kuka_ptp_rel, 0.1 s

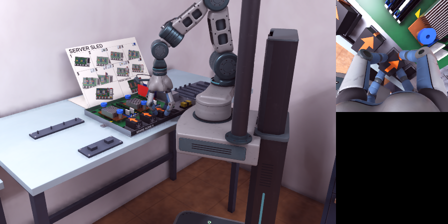R joints 93 -116 4 135 -1 41 139, 299 -55 45, 0 1 -100, -42 -91 -1, 37, tips 0 -27 156, 37 0 157, 0 28 156, -37 0 156. Torso joints 580. Base. Camera -148 1161 584, 30 -87 -39, -95 -32 0

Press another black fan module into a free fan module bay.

PTP_REL {A1 0.06, A2 0.12, A3 -0.04, A4 0.07, A5 0.01, A6 -0.01, A7 -0.19}
GRIP(47.3)
SET_thumb({thumb_x 0.0, thumb_y -6.7, thumb_z 0.3})
SET_index({index_x 4.4, index_y 0.0, index_z 0.1})
SET_middle({middle_x 0.0, middle_y 4.9, middle_z 0.5})
SET_ring({ring_x -4.1, ring_y 0.0, ring_z 0.1})
